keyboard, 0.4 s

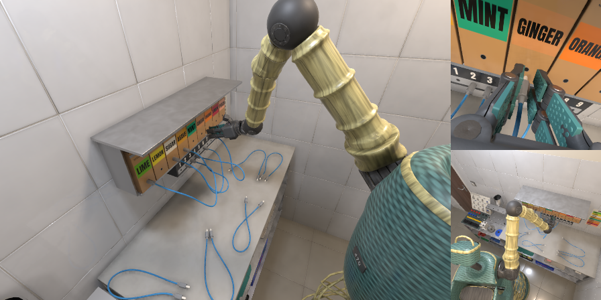R -79 537 927, -83 38 41, 44 0 90, 16. Base. Camera 919, -1 57 82, 100 2 0

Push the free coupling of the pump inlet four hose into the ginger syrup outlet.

> a17 f1 w7 j1 x16
